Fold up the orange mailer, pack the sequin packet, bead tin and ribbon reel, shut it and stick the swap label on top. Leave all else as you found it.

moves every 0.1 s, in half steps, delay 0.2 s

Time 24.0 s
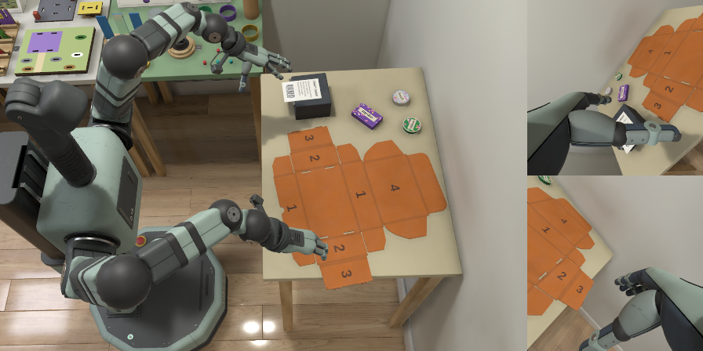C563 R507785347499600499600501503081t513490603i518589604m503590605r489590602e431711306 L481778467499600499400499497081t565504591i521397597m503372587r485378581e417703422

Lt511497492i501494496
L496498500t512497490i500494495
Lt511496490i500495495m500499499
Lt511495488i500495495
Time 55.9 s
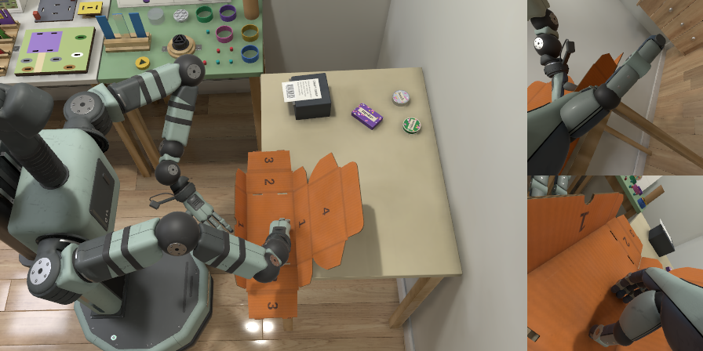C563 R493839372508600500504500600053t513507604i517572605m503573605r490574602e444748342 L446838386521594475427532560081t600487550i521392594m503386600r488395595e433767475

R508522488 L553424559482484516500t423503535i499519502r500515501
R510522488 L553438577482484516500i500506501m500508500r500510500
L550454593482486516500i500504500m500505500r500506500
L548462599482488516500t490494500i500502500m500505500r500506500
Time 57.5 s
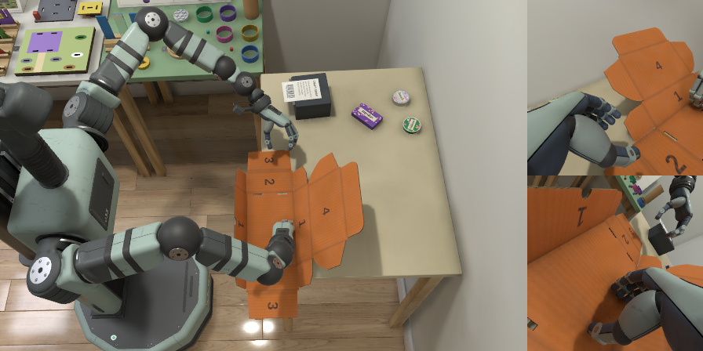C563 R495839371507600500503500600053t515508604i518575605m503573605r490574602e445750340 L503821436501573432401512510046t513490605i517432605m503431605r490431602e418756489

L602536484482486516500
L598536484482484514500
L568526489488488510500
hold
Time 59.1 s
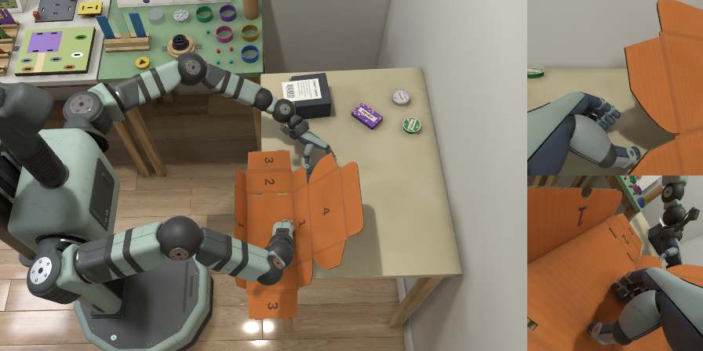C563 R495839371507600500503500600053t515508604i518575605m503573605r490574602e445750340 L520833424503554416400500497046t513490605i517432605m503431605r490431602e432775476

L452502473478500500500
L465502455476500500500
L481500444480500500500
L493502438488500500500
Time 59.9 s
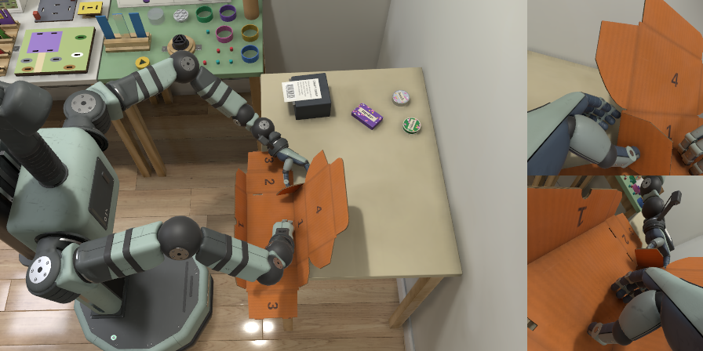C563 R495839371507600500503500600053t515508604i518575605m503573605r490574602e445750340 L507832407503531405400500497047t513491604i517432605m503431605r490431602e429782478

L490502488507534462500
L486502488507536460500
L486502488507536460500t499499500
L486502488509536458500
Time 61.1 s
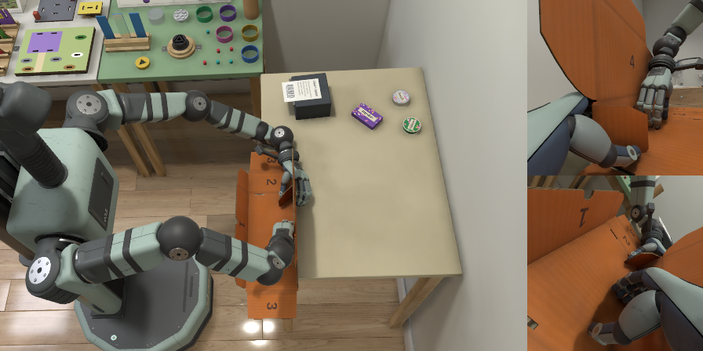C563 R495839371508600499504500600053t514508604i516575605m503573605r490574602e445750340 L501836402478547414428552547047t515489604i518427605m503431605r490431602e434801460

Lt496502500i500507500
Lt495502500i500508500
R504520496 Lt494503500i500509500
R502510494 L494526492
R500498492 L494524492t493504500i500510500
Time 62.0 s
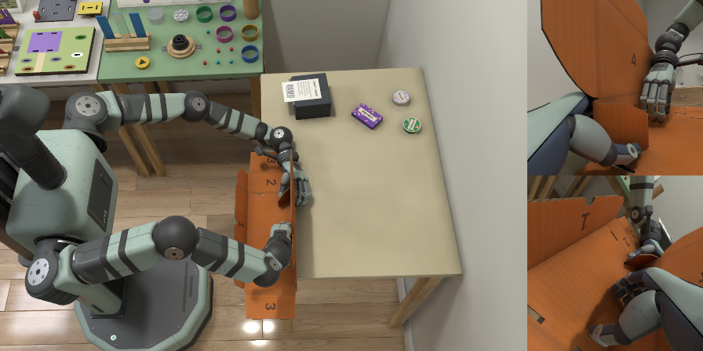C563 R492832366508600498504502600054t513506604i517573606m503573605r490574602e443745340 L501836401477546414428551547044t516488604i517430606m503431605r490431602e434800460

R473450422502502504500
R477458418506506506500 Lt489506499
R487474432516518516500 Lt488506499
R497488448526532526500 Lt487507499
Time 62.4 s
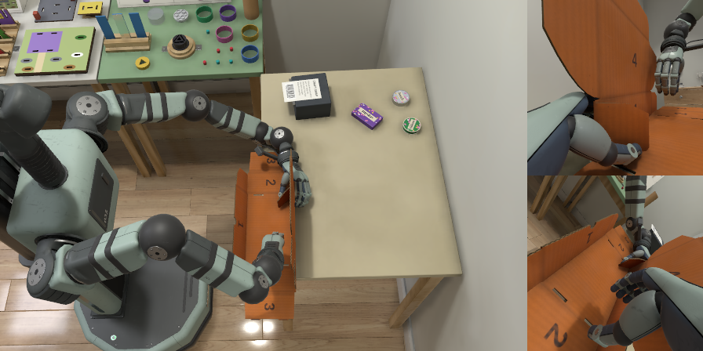C563 R488822352506600500506500600055t513506604i517573606m503573605r490574602e439735333 L501836401477546415428550547044t516488605i517431605m503431605r490431602e434800460

R503500458533540531500 Lt486507499
R505504458533540531500
R507506458533540533500e498536398 Lt485507498
R507506456535542533500 Lt484507498
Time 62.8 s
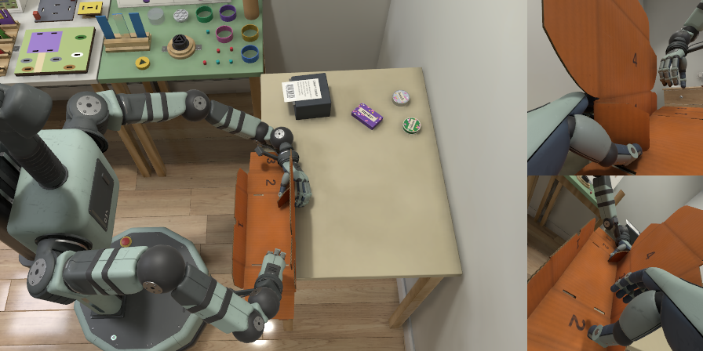C563 R487821342487596524536482591055t513506604i517573606m503573605r490574602e441738315 L501836401477546415427550547045t516489605i517432605m503431605r490431602e434800460

R507506456535542533500
R505506458533540533500 Lt483507498
R503506458533540531500 Lt482506498i501506500
R505508458533542531500 Lt481506498
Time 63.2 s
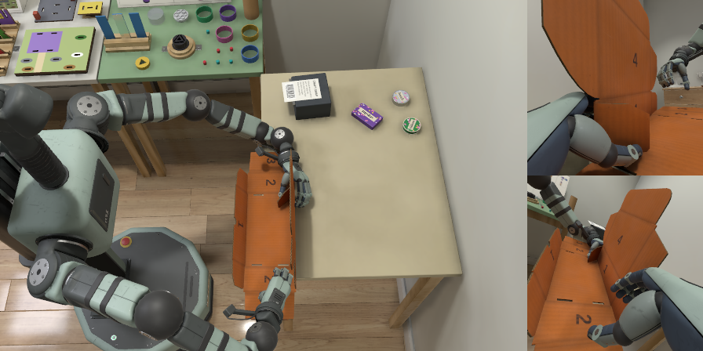C563 R488821335477584549563474573055t513506604i517573606m503573605r490574602e439746297 L501836401477546415427550547045t516490604i517433605m503431605r490431602e434800460

R524512474531538529500
R552514491531536529500 Lt480506497
R568516499530536527500 Lt479506497i500505499
R572518501530538527500
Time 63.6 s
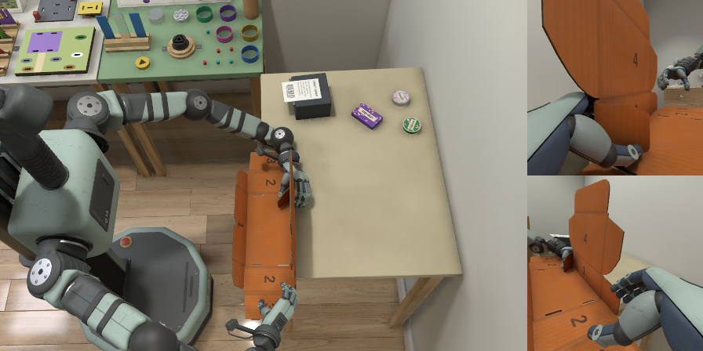C563 R495823331479563575587478543055t513506604i517573606m503573605r490574602e436757286 L501836401476546415427550547045t516490604i518433606m503431605r490431602e434800461

R570520503530536527500 Lt478506497
R568520501530536527500 Lt477506497
R568522501529536529500 Li500504500
R564520505530536527500 Lt476506497
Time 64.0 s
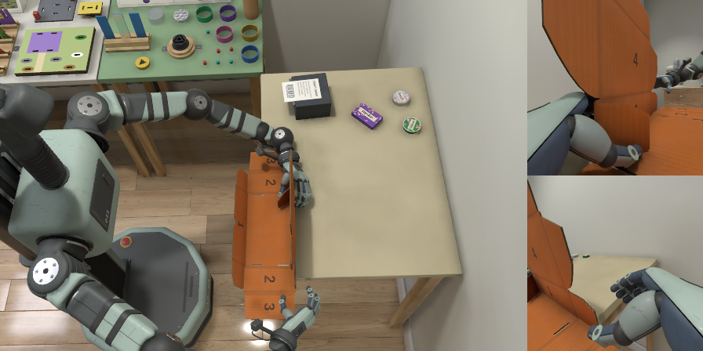C563 R508826332488545589597488519055t513506604i517573606m503573605r490574602e437772286 L501836401476546415427550547045t516490604i518433605m503431605r490431602e434799461

R546522525520526518500 Lt476506496
R523520548 Lt475506496i500504500
R509516558
R503512550 Li500504500
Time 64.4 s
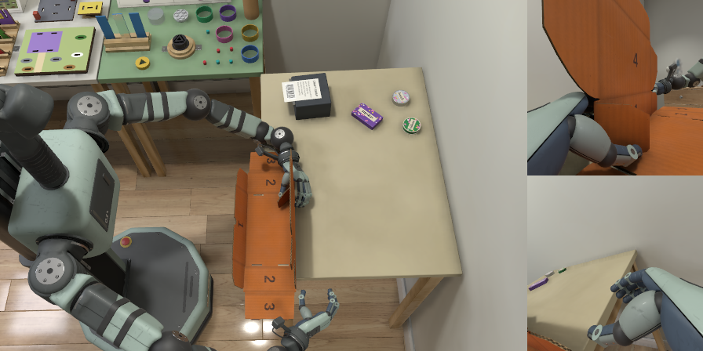C563 R518830337499531595600500501055t513506604i517573606m503573605r490574602e439779290 L501836401476546415427550547045t515490605i518432605m503431605r490431602e434799461

R483508530
R458504513 Li501503500
R446500509
R446500515 Lt476507496
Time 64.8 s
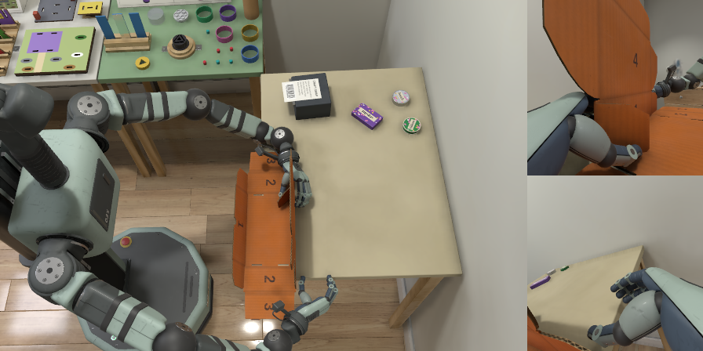C563 R515831344500531595600500500055t513506604i517573606m503573605r490574602e440776291 L501836401476546414427550547045t515489605i517432605m503431605r490431602e434799461

R455500531
R465502545
R481500556t500498501
R493500562 Lt477507496
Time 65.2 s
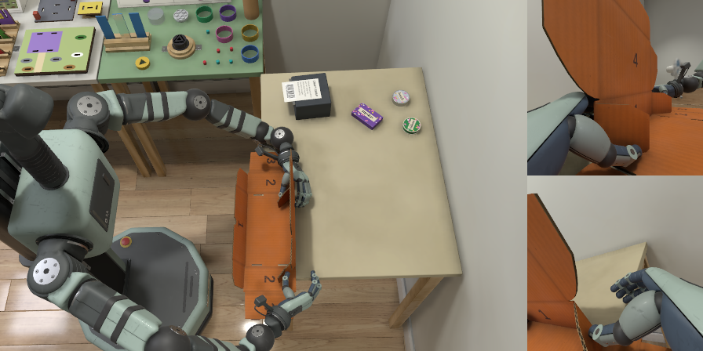C563 R505831348500531595600500500053t512507604i517573606m503573605r490574602e439769289 L501836401476546415427549547045t515490605i518432605m503431605r490431602e434799461

R501502564
R503502562t501498500 Li500503500
R511500544 Lt477508496
R522500520
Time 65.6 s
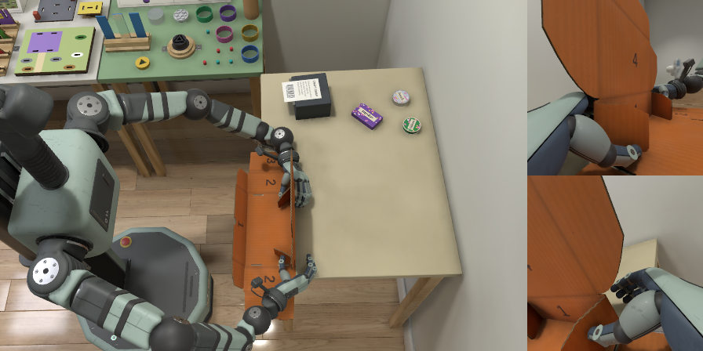C563 R504831361499531595600500501056t512505605i517573606m503573605r490574602e442768295 L501836401476546415427549547045t515489604i518432605m503431605r490431602e434799461

R528500507
R528500501t502502500 Li501503499
R514500492 Lt477507496
R498500484t501503500
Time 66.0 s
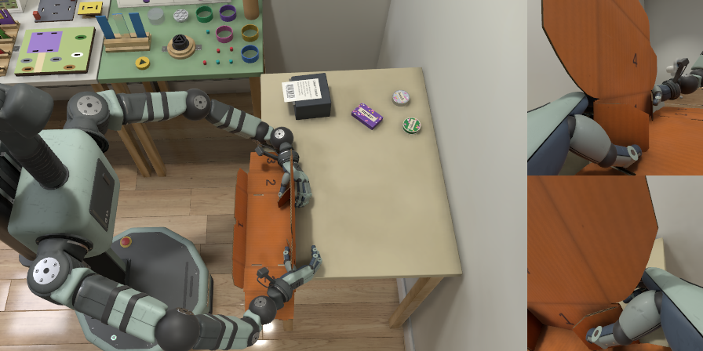C563 R510831364499531595600500501058t513503605i517573606m503573605r490574602e443770298 L501836401476546414427550547046t515490604i518431605m503431605r490431602e434799461

R491500466t500504500
R491502448 Lt481507497i500503500
R495502426t500504500 Lt493499500i500504500m500501500r500504500
R498500414 Lt497493500i500506500m500503500r500506500
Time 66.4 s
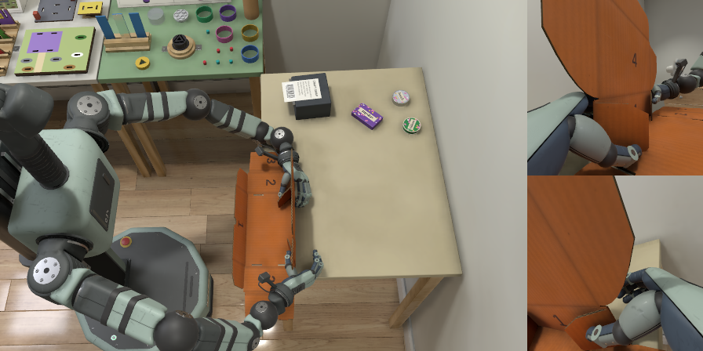C563 R508831355500531595600500500055t513505604i517573606m503573605r490574602e442770294 L501836401476546415427549547046t516489604i518431605m503431605r490431602e434799461

R476492416t499500500 Lt497489500i500508500m500504500
R449484427 Lt496493500i500507500m500502500
R433478443 Lt498496500i500507500m500503500r500503500
R425480451 Lt499501500m500503500r500505500
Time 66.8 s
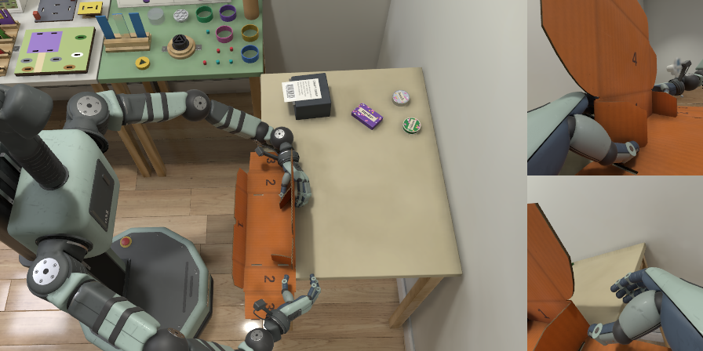C563 R503830340500531595600500500054t513507605i517573606m503573605r490574602e436768285 L501837401478547415428551547035t514482604i518434605m504435605r490437602e434800460

R417488464t500499500 Lt500500499m500503500r500505500
R410496480 Li500504500m500503500r500504500
R406502494 Li500503500m500501500
R406504502 Lt499500500
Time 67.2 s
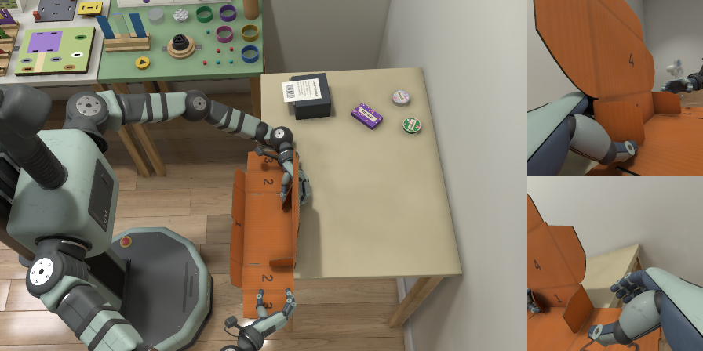C563 R483827332500531595600499500054t513506605i517573606m503573605r490574602e428760276 L501836401478547415428551547033t514483604i518437605m504438605r490442602e434800460

R406506506 Lt499501501
R404508506
R404508504 Li500502500
R408508504500498502500
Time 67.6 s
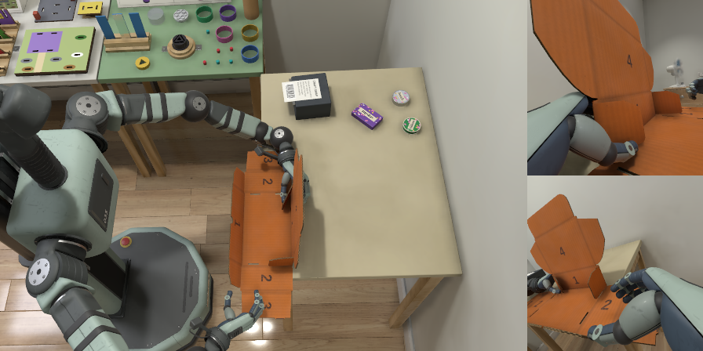C563 R465827332501531595600499499055t513506605i517573606m503573605r490574602e422757270 L501836401478547415428551547034t514484605i518437605m504438605r490443602e434800460

R438504505
R476502504
Lt499500500
hold
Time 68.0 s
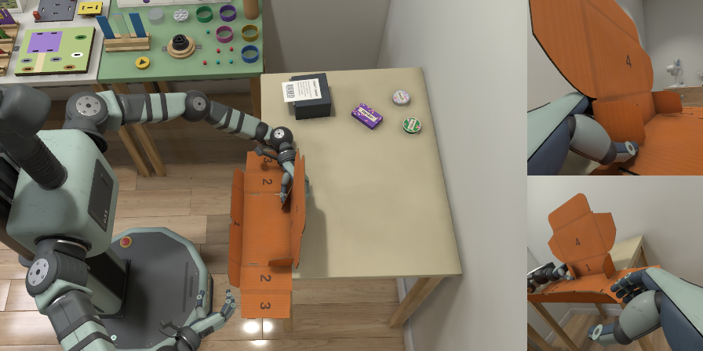C563 R452828332500531595600500500055t513506605i517573606m503573605r490574602e418758267 L501836401478547415428551547034t514484605i518437606m504438605r490443602e434800460

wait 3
R506504502
R508504502
hold
hold
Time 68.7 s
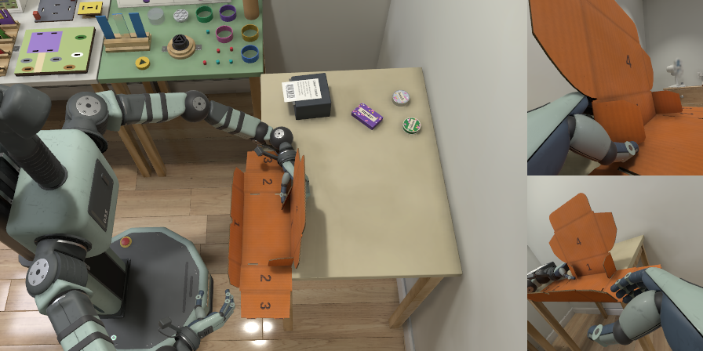C563 R452829332500531595600500500055t513506605i517573606m503573605r490574602e418758267 L501836401478547415428551547034t514484605i518437606m504438605r490443602e434800460

hold
R491508530 L492514496500502498500
R479514558 L492512496500502494500
R475516562 L492512496500502492500i500501500
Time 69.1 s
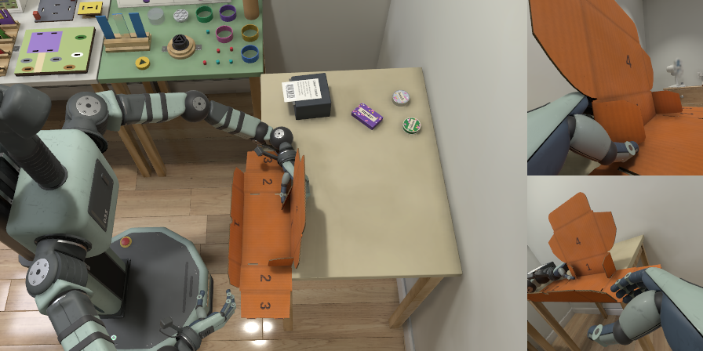C563 R452829334500531595600500500055t513506605i517573606m503573605r490574602e419759267 L501836401478547415429552547034t514484605i518437606m504438605r490443602e434800460

R487512548 L490514496500502492500
R517508528
R546504513
R560500509 L492516498498502502500
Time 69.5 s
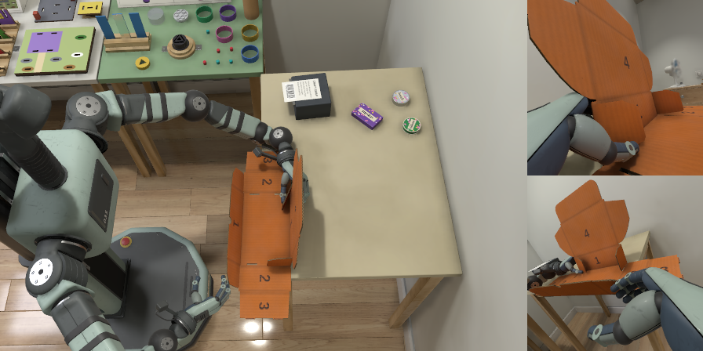C563 R451832344500531595600500500055t513506605i517573606m503573605r490574602e422764269 L501836401482549415432557547034t515484605i517437606m504438605r490443602e434800460

R560498515
R551500531
R539502547 L492520496
R523502558
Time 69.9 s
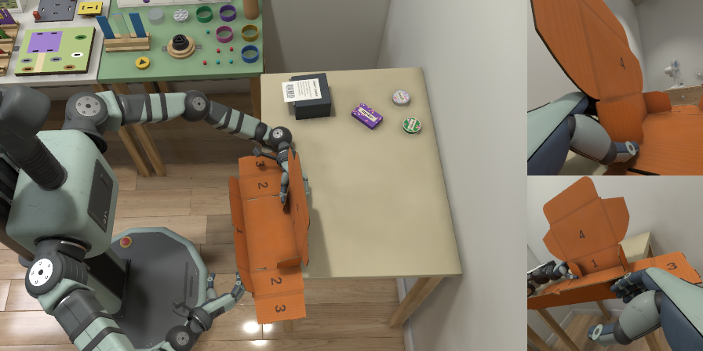C563 R461832348500531595600500500054t513506605i517573606m503573605r490574602e427763274 L501835401482548414433558547035t515485605i517437606m504438605r490443602e434800460

R511500562
R503500562
R501502560
R495502540
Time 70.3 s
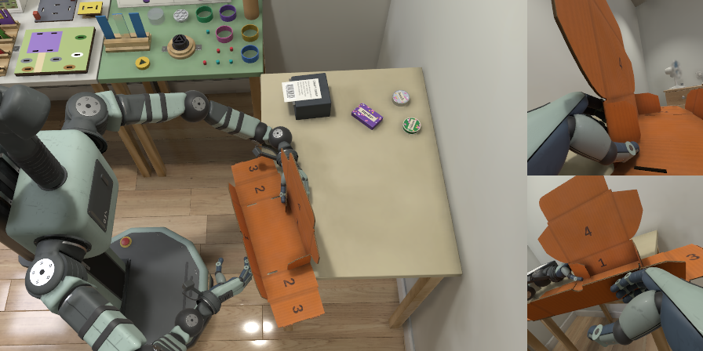C563 R462832359500531595600500500054t513506605i517573606m503573605r490574602e433766280 L501835401483548414433558546035t515485605i517437606m504438605r490443602e434801460

R492502520m500501500
R488500508
R488502506
R494502494
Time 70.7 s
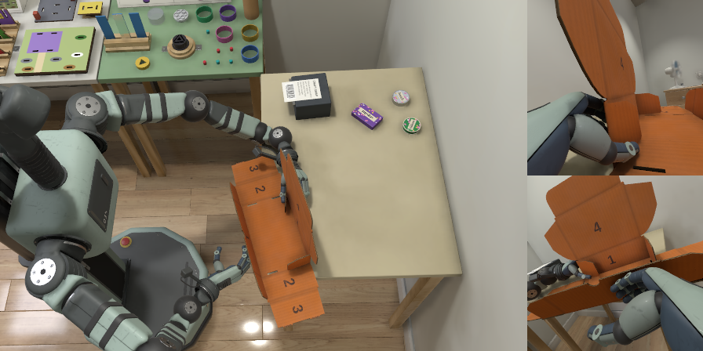C563 R460831364500531595600500500055t513506605i517573606m503573605r490574602e435767283 L501835401483548414433558546035t515485605i517437606m504438605r490443602e434800460

R498502480
R501502464
R501502450
R499502430
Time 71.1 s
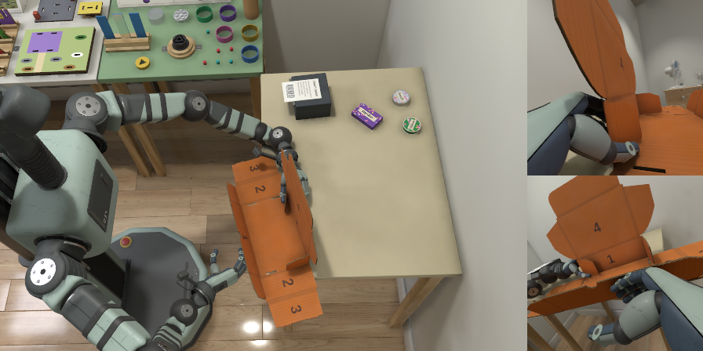C563 R458832360500531595600500500055t513506605i517573606m503574605r490574602e433767280 L501835401482548414433558546035t515485605i517437606m504438605r490443602e434800460

R495502422496498498500e465480465
R487508438482492490500
R481514460466484481500
R479518472458480475500
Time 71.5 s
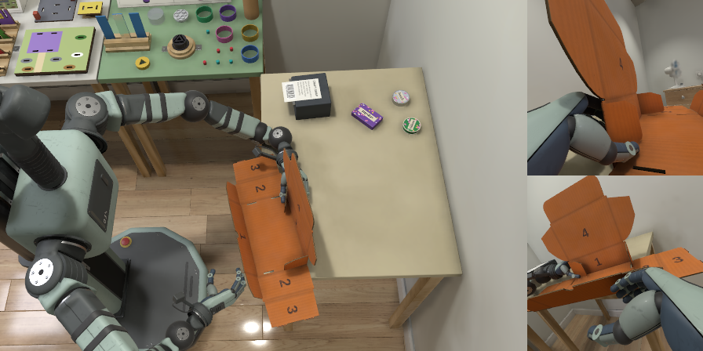C563 R457832345499535594600497502055t513506605i517573606m503574605r490574602e426762273 L501835401482549414433558547035t515485605i517437606m504438605r490443602e434800460

R478518474456480473500
R481516472456480473500
R483514472456480473500
R483512470456480473500
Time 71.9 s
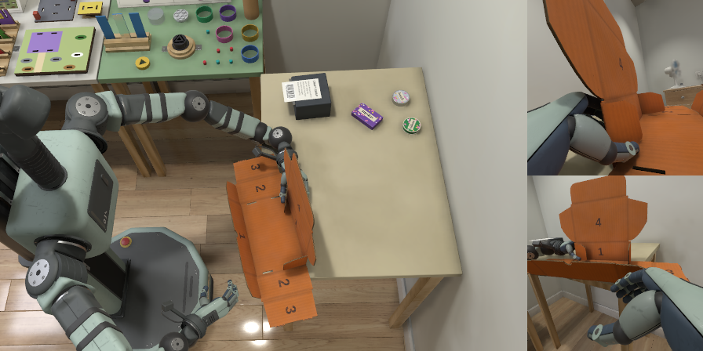C563 R452836337496562578596481519055t513506605i517573606m503574605r490574602e425754274 L501835401482549414433558547035t515485605i517437606m504438605r490443602e434800460

R485510468456480473500
R487508468456480475500
R487506466456480475500
R489504466456480475500
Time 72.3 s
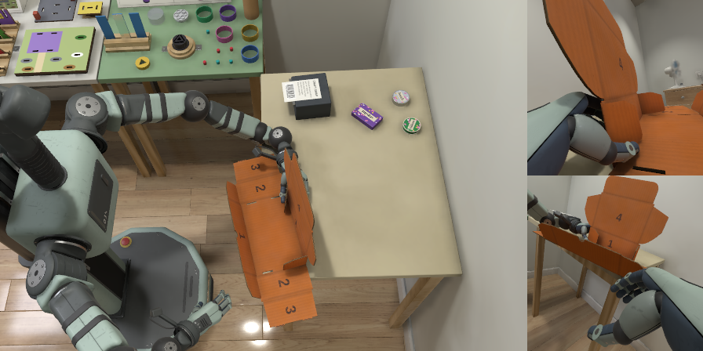C563 R448839329501583555587472540055t513506605i517573606m503574605r490574602e425747276 L501835401482549414433558547035t515485605i517437606m504438605r490443602e434800460

R489502468456480473500
R491498468456480473500
R493498470460482475500
R496498482474488486500
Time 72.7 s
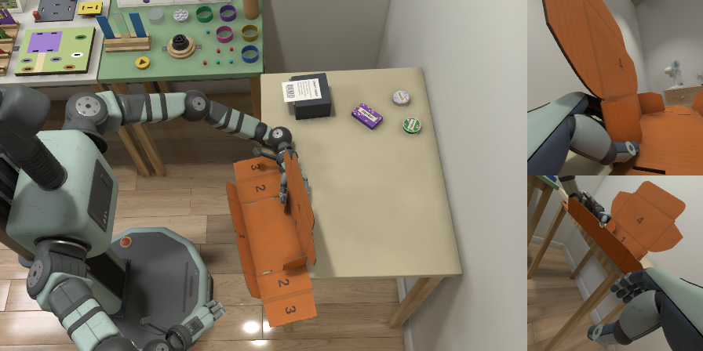C563 R445839319515596525573472563055t513506605i517573606m503574605r490574602e424740279 L501835401482549414433558547035t515485605i517437606m504438605r490443602e434800460

R500500494488496494500
hold
hold
hold
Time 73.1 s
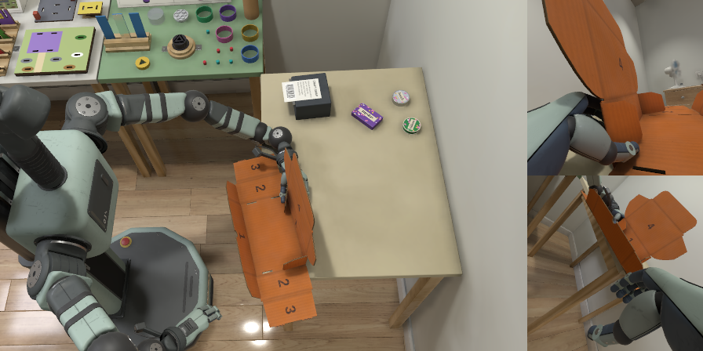C563 R444839317519596518569474567055t513506605i517573606m503574605r490574602e423738280 L501835401482549414433558547035t515485605i517437606m504438605r490443602e434800460

hold
R504502506
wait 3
R516458518494486494500t500496500i500504500m500503500r500504500
R529420535486474486500t500492500i500508500m500507500r500507500
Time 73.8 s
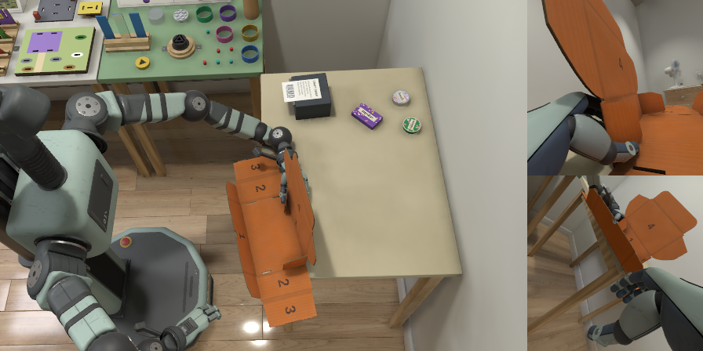C563 R444839318519596518569474567055t513506605i517573606m503574605r490574602e423738280 L501835401482549414433558547035t515485605i517437606m504438605r490443602e434800460

R543410551482466482500t500490500i500510500m500509500r500509500 L492520498500502504500
R553432561482464482500t500493500r500507500e500430594
R565462569482464482500e518462590 L494520498
R573484579482466482500e530488585
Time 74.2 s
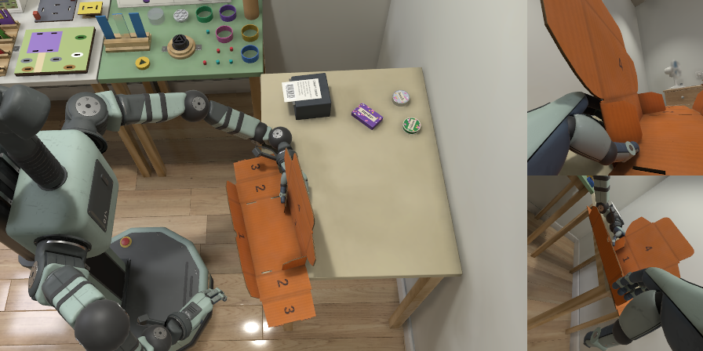C563 R453822328528595512546475585074t513496605i517583606m503582605r490583602e422721296 L501835401482549415433557547035t515485605i517437606m504438605r490443602e434800460

R579498583484468482500e535502579
R573502577486470482500
R547502551490480488500
R520502522
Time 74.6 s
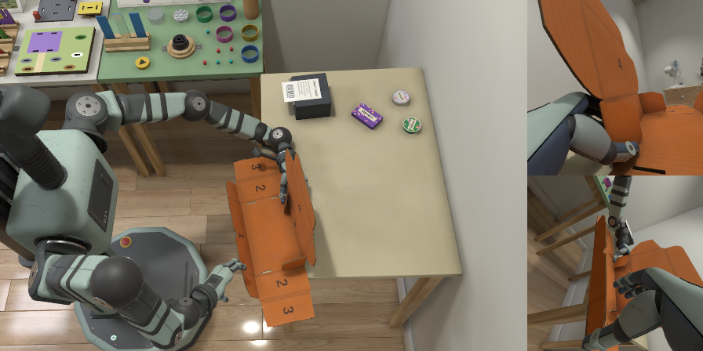C563 R466821342537593510525480595075t513495605i517583606m503583605r490584602e428720313 L501835401482549415433557547035t515485605i517437606m504438605r490443602e434800460

hold
hold
hold
hold
R504502500
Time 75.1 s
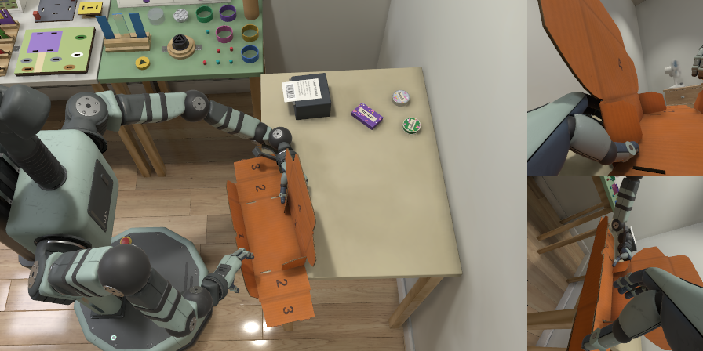C563 R468821344539592509522481596075t513496605i517583606m503583605r490584602e429720315 L501836401482549415433557547035t515485605i517437606m504438605r490443602e434800460

hold
hold
hold
R514528506498502506500
R522554510498504512500
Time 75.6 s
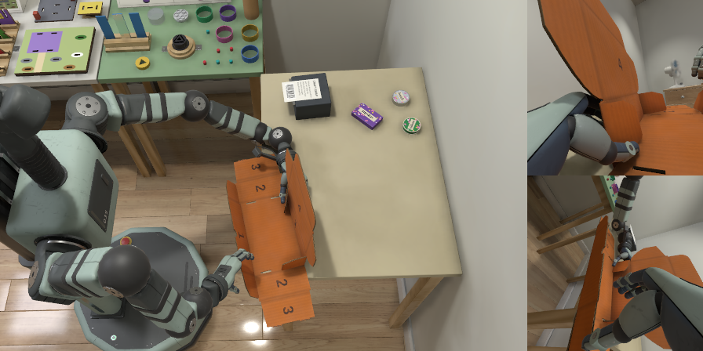C563 R469822344538592509522481596075t513496605i517583606m503583605r490584602e429720315 L501836401482549415433557547035t515485605i517437606m504438605r490443602e434800460

R526560510
R524548508498500504500
R518528508494486500500
R512508510490472498500
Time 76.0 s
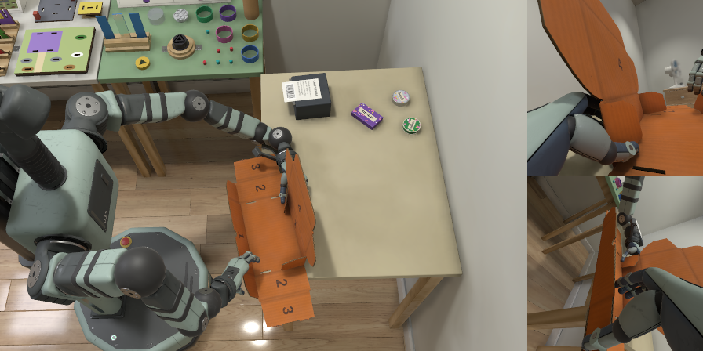C563 R473833345534594507523484596075t513496605i517583606m503583605r490584602e435728316 L501836401482549415433557547035t515485605i517437606m504438605r490443602e434800460

R510498512486464498500
R510498510486464500500
R512498510486464500500
R514496510488464500500
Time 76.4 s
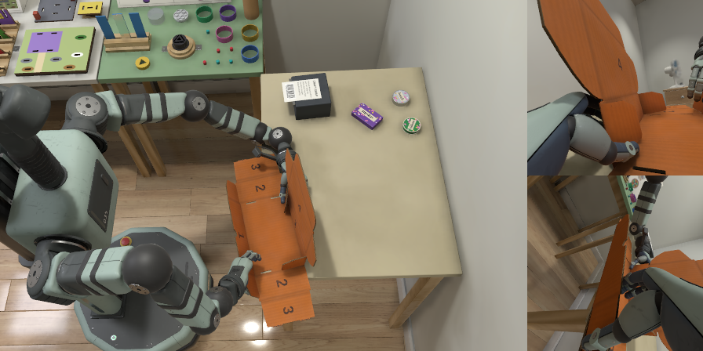C563 R474832346533594507501492600075t513495605i517583606m503583605r490584602e436729320 L501836401482549415433557547035t515485605i517437606m504438605r490443602e434800460

R514496514486464500500
R514496516486464502500
R514498520486464502500
R514498524488466504500i501500499
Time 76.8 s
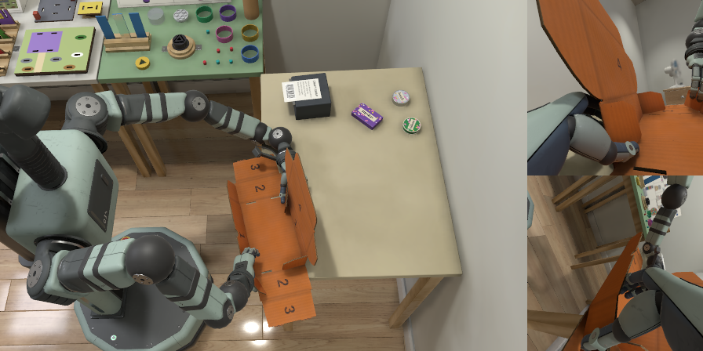C563 R476831348531595507476501597075t513495605i517583606m503583605r490584602e437730324 L501836401482549415433557547035t515485605i517437606m504438605r490443602e434800460

R513498534490474506500t498501500
R515498542492482510500
R515502550496494516500
R515502548498506520500
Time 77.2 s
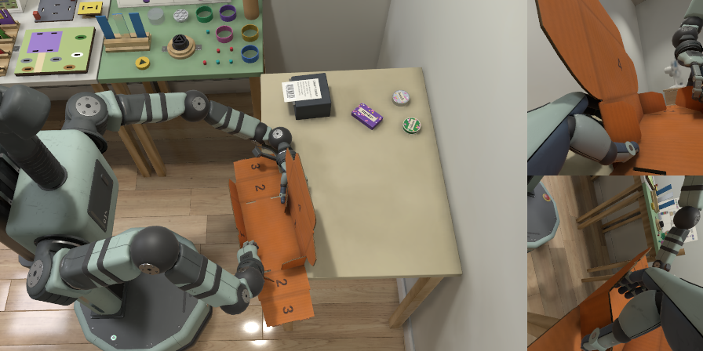C563 R478830354526596506457506590075t513495604i518583605m503583605r490584602e439733330 L501836401482549415433557547035t514485605i517437606m504438605r490443602e434800460

R511502534498508514500
R506502514
hold
hold
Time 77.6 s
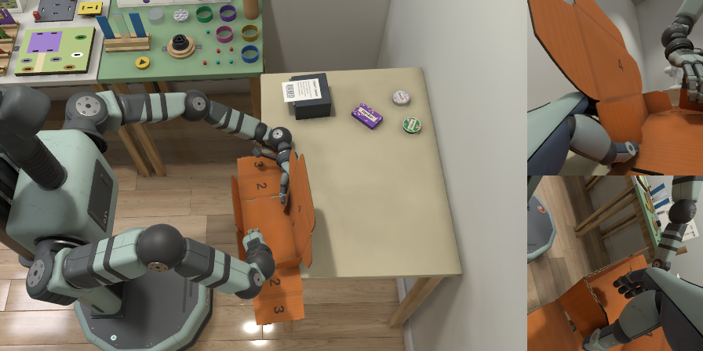C563 R479831360517598504459504591075t512495604i518583605m503583605r490584602e440735331 L501836401482549415433557547034t514485605i517437606m504438605r490443602e434800460

R510508508494520506500 L494514496504502504500
R518514512488540512500t500501500 L494512496510502506500
R520516514484550516500 L498504498512502504500
R516512510484550514500 L496494498512500500500t495503500
